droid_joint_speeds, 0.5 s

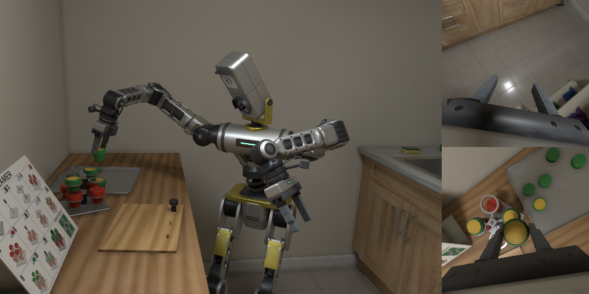R joints 2 122 -1 96 -78 87 85, 361 -539 220, 4 -33 -94, -99 -17 1, 54. L joints 116 25 -119 68 -94 99 114, 572 298 179, 11 58 -81, 98 -19 0, 72. Torso joints 364. Base. Camera 1516 440 607, -90 -36 -24, -38 92 4

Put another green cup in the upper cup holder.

[-0.69, 0.20, 0.35, -0.12, 0.10, -0.29, 0.20, 0.53, 0.00, 0.00, 0.00, 0.00, 0.00, 0.00, 0.00, 0.35, 0.000, 0.000, 0.000, 0.000]
